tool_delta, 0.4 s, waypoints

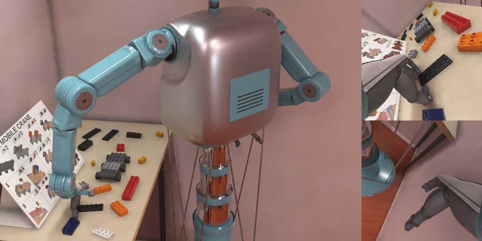R 292 994 1750, 41 91 -4, -78 38 50, 96, tips 15 -12 123, 21 106 124, 4 106 125. L -364 987 1271, 0 100 1, 11 1 -99, 26, tips 17 -19 106, 16 -75 107, 7 -43 74. Base. Camera 982, 0 45 89, 100 1 0

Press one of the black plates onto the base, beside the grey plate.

R500500500t500500500i500500500 L500501502500500500493t500495500i501506501m500500500 B500500500
